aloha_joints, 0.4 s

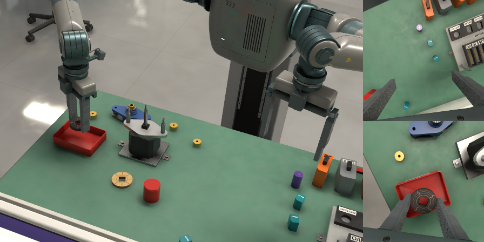R joints 103 36 -106 90 -80 82 -112, 666 -226 76, 0 0 -100, 28 96 0, 56. L joints 119 54 -98 96 108 -103 43, 582 371 265, 0 0 -100, 0 100 0, 128. Torso joints 614. Camera 1545 633 1051, -68 -40 -62, -56 83 8
[2.073, 0.946, -1.715, 1.672, 1.887, -1.796, 0.742, 1.00, 1.791, 0.630, -1.850, 1.563, -1.392, 1.426, -1.959, 0.44, 0.614]

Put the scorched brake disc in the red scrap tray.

[2.074, 0.946, -1.715, 1.672, 1.887, -1.796, 0.742, 1.00, 1.776, 0.632, -1.854, 1.569, -1.413, 1.411, -1.988, 0.40, 0.614]
